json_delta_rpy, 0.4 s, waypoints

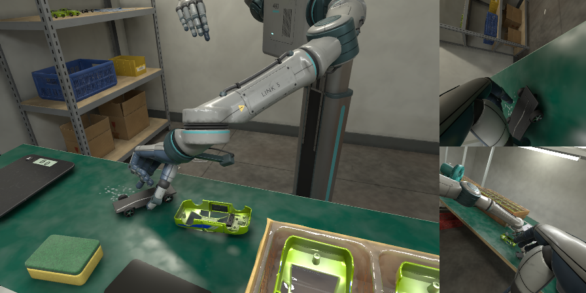R 436 74 281, -16 37 -92, 40 87 28, 93, tips 15 -10 122, 21 103 119, 4 105 123, -13 105 119, -28 101 98. L 707 381 22, 57 7 -82, -11 99 1, 40, tips 15 -7 122, 15 -88 122, 7 -36 86, -8 -31 78, -18 -32 70. Camera 751 894 392, -34 -81 -48, -91 40 -3

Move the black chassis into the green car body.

{"right": {"position": {"x": -0.3, "y": -0.1, "z": 0.0}}, "left": {"position": {"x": -0.4, "y": -0.1, "z": 40.1}, "rotation": {"roll": -5.1, "pitch": -0.3, "yaw": 8.0}, "grip": 0.44, "thumb": {"thumb_x": -0.1, "thumb_y": -0.1, "thumb_z": 0.0}, "index": {"index_x": -0.1, "index_y": -0.7, "index_z": 0.0}, "middle": {"middle_x": 0.0, "middle_y": 0.3, "middle_z": -0.7}, "ring": {"ring_x": 0.0, "ring_y": 0.6, "ring_z": -0.9}, "little": {"little_x": 0.4, "little_y": -0.1, "little_z": 0.4}}}
